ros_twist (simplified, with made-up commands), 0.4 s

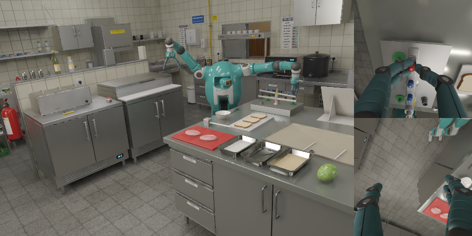R 385 -457 444, 0 0 -100, 0 100 0, 126, tips 0 -75 146, 12 74 147, -12 74 147. L 465 610 171, -8 0 -100, 81 -59 -7, 3, tips 0 11 145, 12 -7 145, -12 -11 146. Base. Camera 2874 96 792, -93 -20 -32, -19 98 -9

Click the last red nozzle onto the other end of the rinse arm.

right_twist: {linear: {x: 0.000, y: 0.000, z: 0.000}, angular: {x: 0.00, y: 0.00, z: 0.00}}
right_gripper: {position: 0.126}
right_thumb: {thumb_x: 0.000, thumb_y: 0.000, thumb_z: 0.000}
right_index: {index_x: 0.000, index_y: 0.000, index_z: 0.000}
right_middle: {middle_x: 0.000, middle_y: 0.000, middle_z: 0.000}
left_twist: {linear: {x: 0.001, y: -0.001, z: -0.020}, angular: {x: 0.00, y: 0.00, z: 0.00}}
left_gripper: {position: 0.000}
left_thumb: {thumb_x: 0.000, thumb_y: 0.000, thumb_z: 0.000}
left_index: {index_x: 0.000, index_y: 0.001, index_z: 0.000}
left_middle: {middle_x: 0.000, middle_y: 0.000, middle_z: 0.000}
cmd_vel: {linear: {x: 0.000, y: 0.000}, angular: {z: 0.000}}
